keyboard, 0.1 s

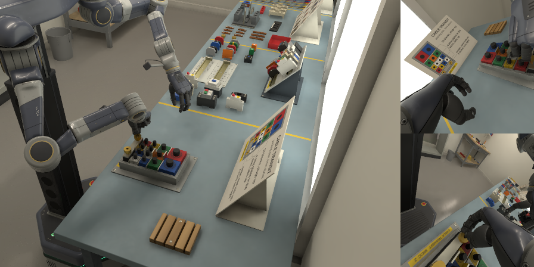R -201 864 1043, 0 100 1, -4 -1 100, 0, tips 14 54 119, 24 53 124, 6 61 124, -10 41 64, -21 39 58. L -49 829 1184, -1 100 -1, -65 0 76, 36, tips 14 -22 124, 24 -72 126, 6 -72 126, -10 -40 66, -21 -39 59. Base. Camera 960, 3 63 77, 100 -5 0

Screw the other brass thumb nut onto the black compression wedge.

-
